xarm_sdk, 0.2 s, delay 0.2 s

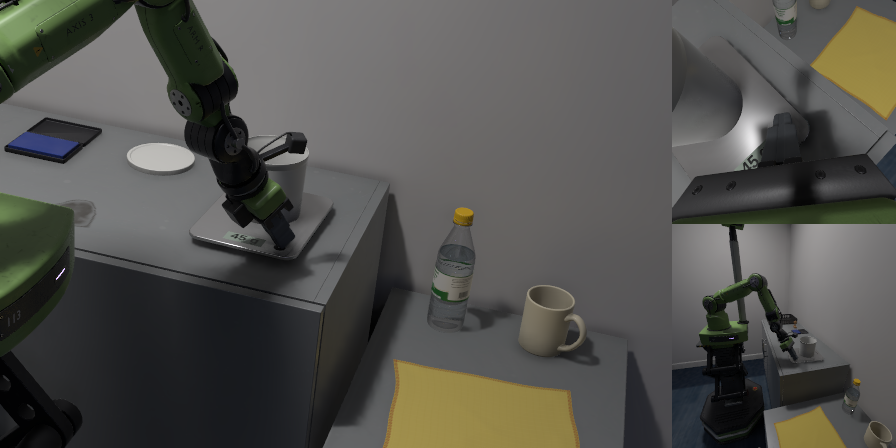R 304 459 36, 34 46 -82, 80 -60 0, 0. Camera 662 -939 808, -18 87 -46, 96 25 11
arm.set_servo_cartesian([303.6, 459.1, 36.4, -179.8, -34.8, 52.7])
arm.set_gripper_position(0)

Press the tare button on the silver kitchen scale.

arm.set_servo_cartesian([291.2, 442.7, 90.3, -179.8, -34.5, 52.7])
arm.set_gripper_position(362)
